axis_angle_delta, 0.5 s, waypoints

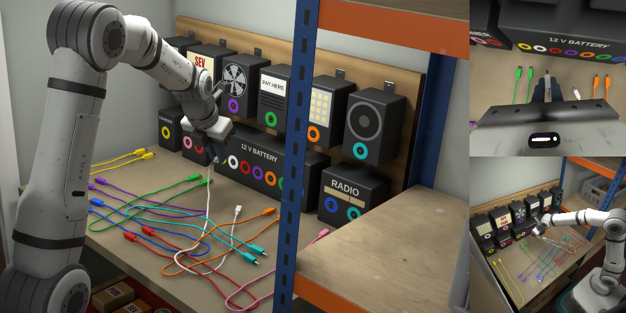R 609 194 106, 46 11 -88, 24 -97 1, 11. Camera -289 -744 667, 65 64 -40, 71 -70 4

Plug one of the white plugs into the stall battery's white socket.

position: 4.6 3.5 -4.0; rotation: 0.02 0.06 -1.00 13.0; gripper: 0.0
